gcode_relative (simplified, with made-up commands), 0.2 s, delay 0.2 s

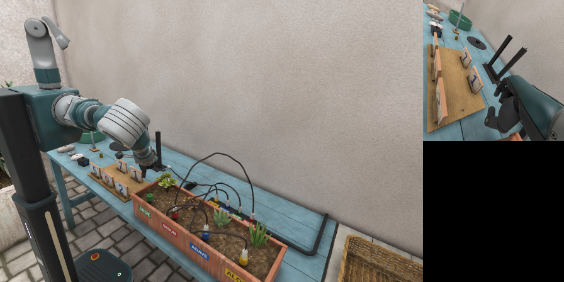R 256 -244 121, 10 17 -98, 80 57 19, 14, tips 17 27 106, 17 67 108, 6 44 74, -10 40 66, -21 39 60. Base. Camera -375 -915 690, 82 42 -40, 48 -88 6

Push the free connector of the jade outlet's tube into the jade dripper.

G91 G1 X45.5 Y8.7 Z-13.7 A2.3 B3.9 C-6.5 S14.1
